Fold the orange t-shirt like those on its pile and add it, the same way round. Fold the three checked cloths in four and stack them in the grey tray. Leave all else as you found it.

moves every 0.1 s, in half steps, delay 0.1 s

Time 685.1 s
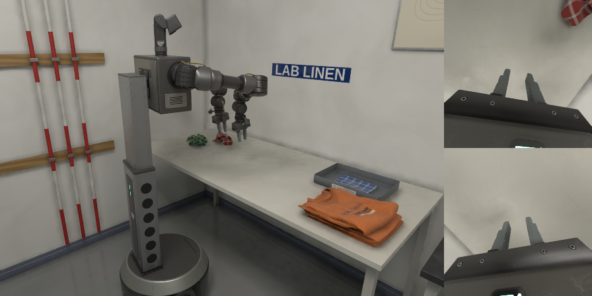C520 R533645706512598513420518443033e546552645 L502645748516598507580483558033e456553786

L493500506
L484500515
L466500530499498502500
L450500543
L436502559499498504500
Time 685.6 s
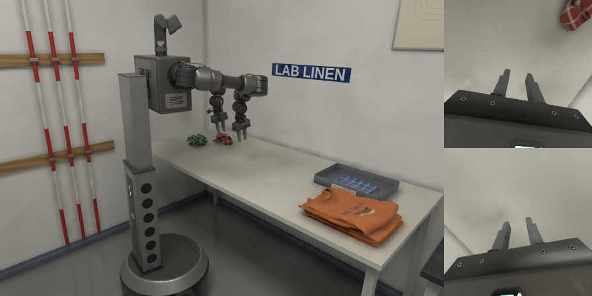C520 R533645705512598513420518443033e546552645 L497645753515599507579484559033e451553791

L427502567499498504500
L423504572499498504500
L423504572501498504500e418492551
L423506572501498504500e417488546
L425504571499498504500
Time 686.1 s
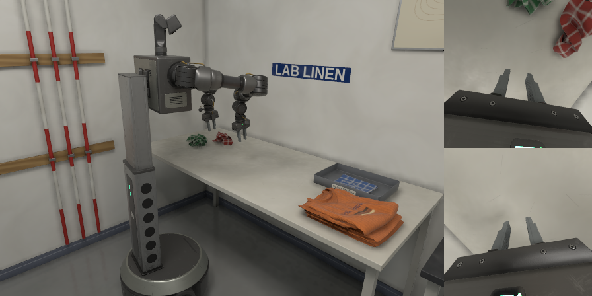C520 R533645706512598513420518443033e546552645 L480646770512599507579486560033e432552803

L425506571498498506500
L424506572498498506503
L427508571
L426508573499498504500
L429510572501498504500
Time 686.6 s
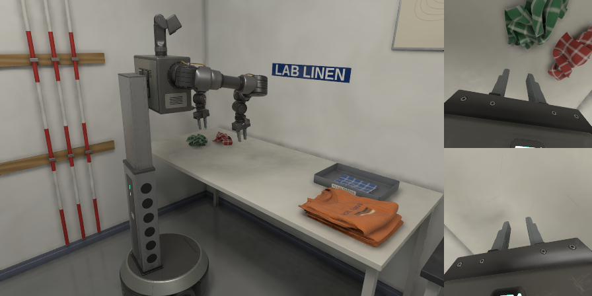C520 R533645706512598513420518443033e546552645 L464647785509599506578489561036e415551810

L429510572501496504500e422486514
L431512573499496504500e424488510
L430514575496496505500
L431520573496498505500
L429526572496498505500
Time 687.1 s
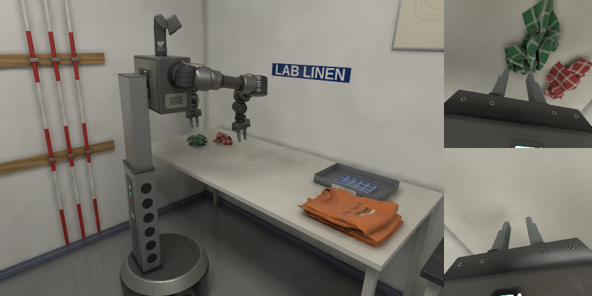C520 R533645705512598513420518443033e546552645 L446651804505600504577494563036e393549814

L431530571496498505500
L431532571496496505500
L441532563496498505500
L448530555496498505500
L464522540
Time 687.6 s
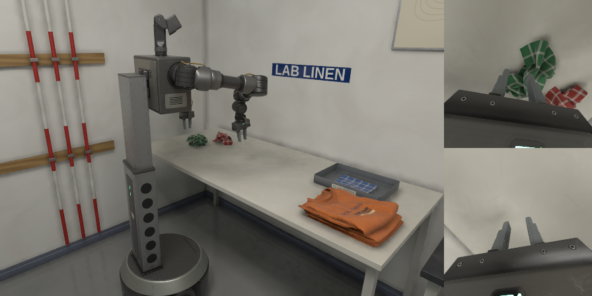C520 R533645706512598513420518443033e546552645 L433657819501600501576499565036e384551814

L476514525
L490506511
hold
hold
hold
L500502500500502500500e510496502
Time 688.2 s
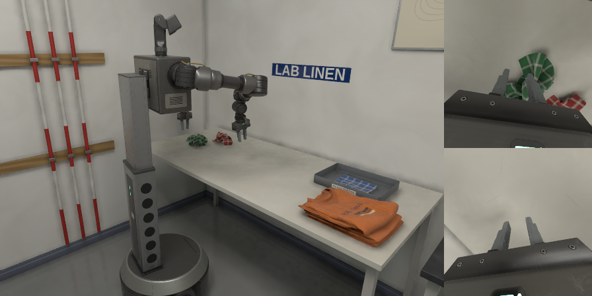C520 R533645705512598513420518443033e546552645 L428660823500600500576500565036e382552813

L501506503500508500500
L503514503500516500500
L502520505500524500497
L502526505500532500500
L502530507500538500500
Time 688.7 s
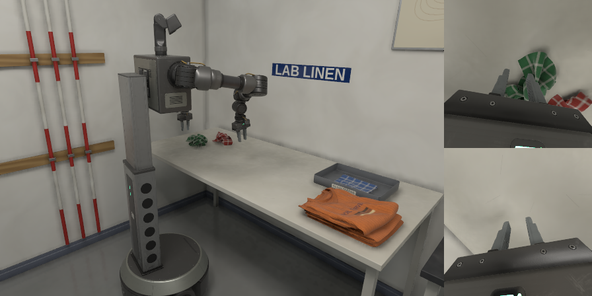C520 R533645705512598513420518443033e546552645 L429662824500600500582500558036e384552813

L504532506500542500500
L504530508500542500500
L504530508500542500500
L502530505500540500500
L503530503501540498497
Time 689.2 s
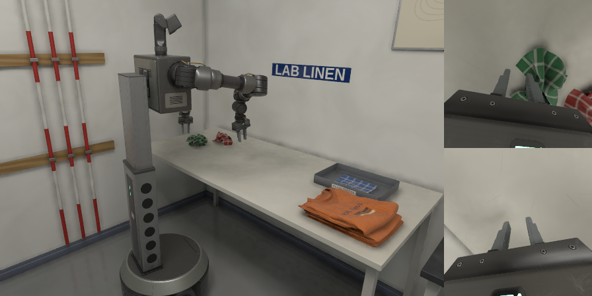C520 R533645706512598513420518443033e546552645 L429670826500600499596500528033e389556813

L501528503503540499500
L499528502502540501500
L501528503500540500500
L502528501500532500500
L500526500500522500500
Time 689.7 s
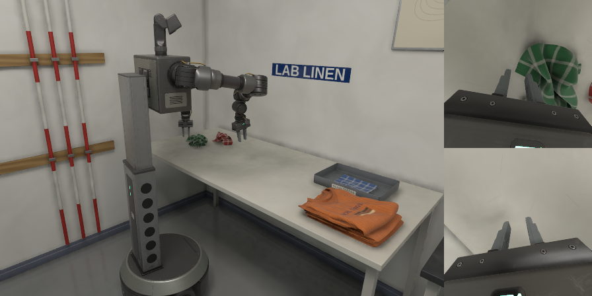C520 R533645705512598513420518443033e546552645 L430677827500600500600500493030e394560812

L500526500
L500526500
L501522498
L498518499e510508497
L500512500
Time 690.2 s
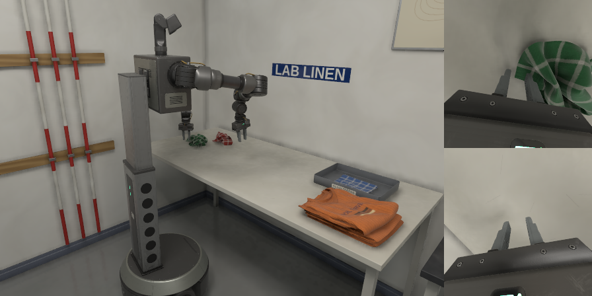C520 R533645706512598513420518443033e546552645 L430683827500600500599500486030e396563811

L500508500
hold
hold
L502502501500502500495
L504502499500502500491
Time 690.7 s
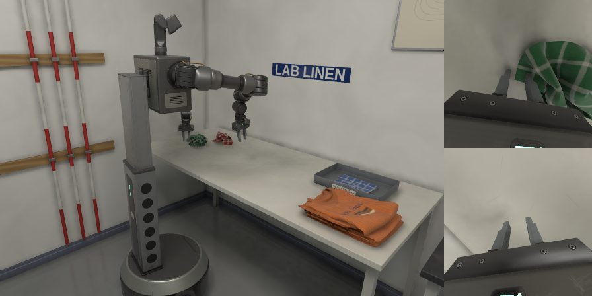C520 R533645705512598513420518443033e546552645 L430685827500600500599500486030e398564810

L504500499500500500500
L504500499500500500495
L504500499
L507502498500500500496
hold
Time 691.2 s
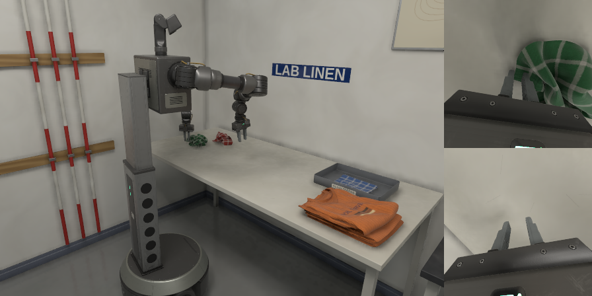C520 R533645705512598513420518443033e546552645 L431685827500600500599500485014e398564810

L507502498500500500493
L509500499500500500493
L511500500500500500495
L509502499
hold
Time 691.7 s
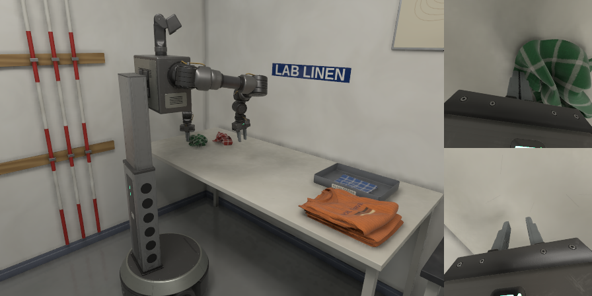C520 R533645706512598513420518443033e546552645 L433685826500600500599500486000e400565810

hold
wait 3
R499498497 L500496500
R498498495502500501500 L499490497
R495494490503500503500 L497478497
R491492484505500504503 L496466494
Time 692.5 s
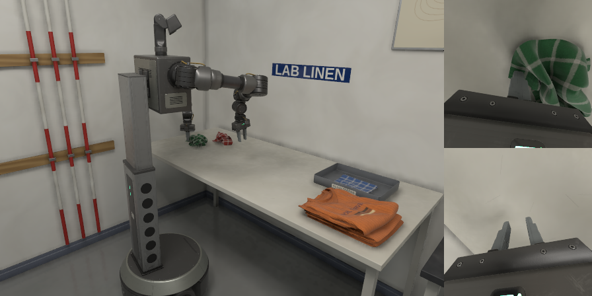C520 R533645705512598514420518443033e546552645 L433684826500600500599500486000e399564810

R490488479507500505500 L495450492
R489488479509500505500 L498442489
R490486479509500505500 L496436488
R490486479509500505500 L498434487
R494486483510500508500 L499428485500500500500
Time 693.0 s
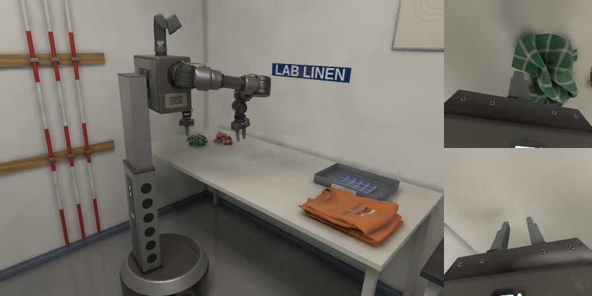C520 R530641700508598520419518444036e550552635 L432670824500600500599500486000e392554813

R495486485513500511500 L501422481501500498500e468450507
R495484485515498512500 L505414474
R495482485517498513500 L510408467503498499500
R497482484517498511500 L516404463503498499500
R498482487517498511503 L519402460
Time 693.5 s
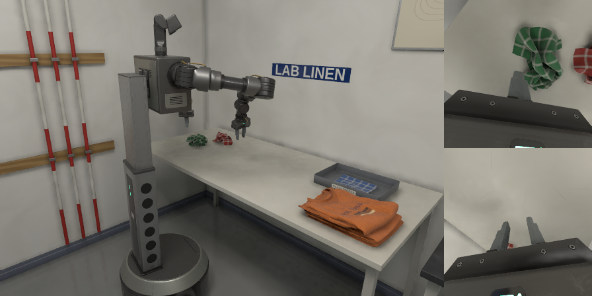C520 R529638697499595532418518445036e552553621 L434649817502600502599498487000e383543814

R498482487517498511500 L523400455501500498500
R498480489517498513500 L526398452501500498500
R498480489515498512500 L529398449501500498500e502454501
R500480489515498512500 L531402450501498498500e513452500
R499482491517498513500 L534406448501498498500
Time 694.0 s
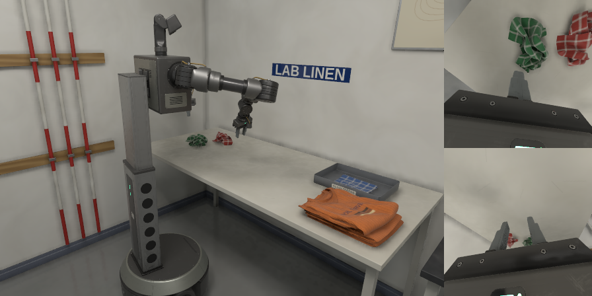C520 R529634694492590543418518446039e553554609 L439628808504600503599496487000e381535814

R499484491517498513500 L536410449e537446497
R498482493516498510500 L539416451501500498500e540438495
R498482493516498510500 L541422453e546428491
R500484494514498509500 L541428453501498498500e550428486
R500482494514498509500 L543428452
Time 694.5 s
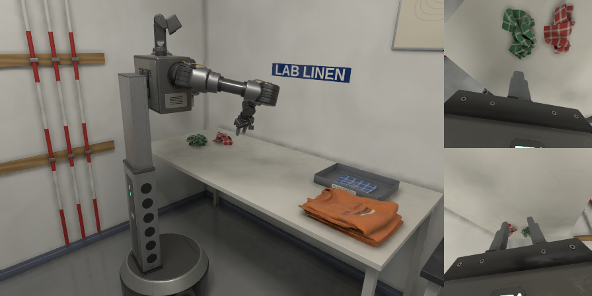C520 R528630692483583553417517447039e552556598 L447608796506600505599495487000e388522813

R500484494512496509500 L546430449501496498500e556438482
R500484494512498509500 L549432448e558430476
R498486495511498510500 L553432447501498498500e560426471
R498486493511498510500 L554436445501498498500e559434468
R500486494512498509500 L555438443e559444466
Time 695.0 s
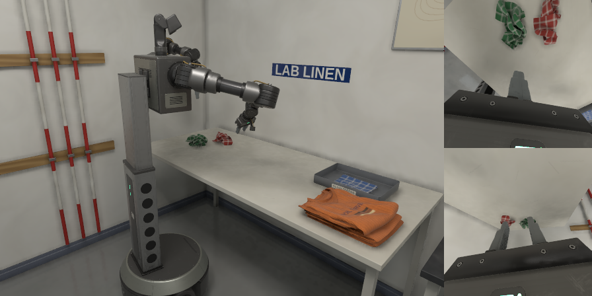C520 R528626691476576561417516447039e550556590 L458591784507600506599493490000e401505808

R500484494512498509500 L557438442501498498500e561446463
R499484496512498509500 L562438442499496497500
R499486496512496509500 L565440439
R499486496512498509500 L566444437499498497500e562442446
R499486497512498509500 L568446436501498498500e562434435
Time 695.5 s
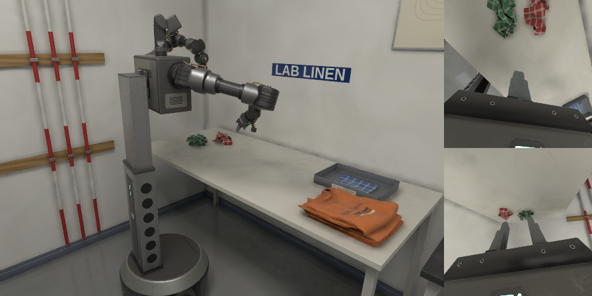C520 R528622690470568567417516447039e548558584 L472577770509599506599492492000e415493799

R499486497512498509500 L571446434e561440431
R499488496512498509500 L573448433501498498500e562458435
R499486497511498510500 L577452435501498496500e564466436
R498488499511498510500 L577456435501496496500e565472434
R498488499512498509500 L573462440e559478437
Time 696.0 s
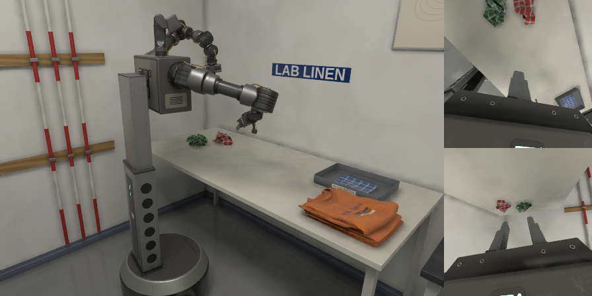C520 R528619689464558573416514447039e546559579 L491564753511599508599490494000e433479780

R498492499510498508500 L562468446499498497500e548484443
R498492499507498505500 L547476460
R497496501505498504500 L530484475
L514492490
hold
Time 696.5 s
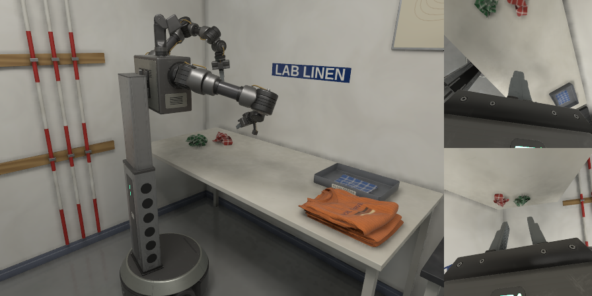C520 R528618689460552575417514447039e546560577 L501559744511599507599489495000e441476771

hold
hold
hold
L494506504
L487514512500500500510
